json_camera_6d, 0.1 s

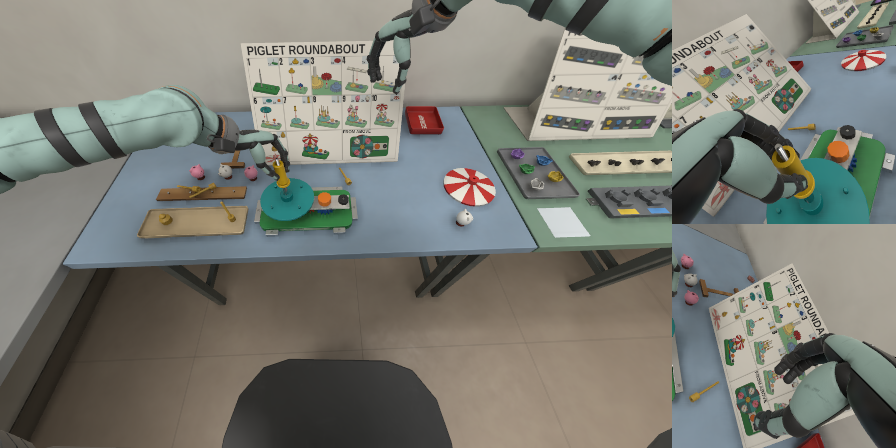R 93 -266 445, 0 55 84, -59 -68 44, 41, tips 12 12 104, 20 66 105, 5 66 105. L -120 -114 514, 35 66 66, -51 73 -46, 14, tips 13 -25 105, 20 -50 105, 5 -52 105. Base. Head 1 46. Camera 518, 0 -54 -84
{"right": {"position": [0.093, -0.266, 0.445], "rotation": [-0.806, 0.494, -0.326, -0.592, -0.677, 0.438], "gripper": 0.041, "thumb": [0.012, 0.012, 0.104], "index": [0.020, 0.066, 0.105], "middle": [0.005, 0.066, 0.105]}, "left": {"position": [-0.120, -0.114, 0.514], "rotation": [0.784, 0.183, -0.593, -0.514, 0.727, -0.455], "gripper": 0.014, "thumb": [0.013, -0.025, 0.105], "index": [0.020, -0.050, 0.105], "middle": [0.005, -0.052, 0.105]}, "base": [0.000, 0.000, 0.000], "head": [0.017, 0.803]}

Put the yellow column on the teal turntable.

{"right": {"position": [0.093, -0.266, 0.445], "rotation": [-0.806, 0.494, -0.327, -0.592, -0.677, 0.437], "gripper": 0.042, "thumb": [0.012, 0.012, 0.104], "index": [0.020, 0.066, 0.105], "middle": [0.005, 0.067, 0.105]}, "left": {"position": [-0.121, -0.100, 0.535], "rotation": [0.784, 0.183, -0.593, -0.514, 0.728, -0.454], "gripper": 0.000, "thumb": [0.015, -0.038, 0.101], "index": [0.018, -0.041, 0.102], "middle": [0.005, -0.048, 0.104]}, "base": [0.000, 0.000, 0.000], "head": [0.017, 0.803]}
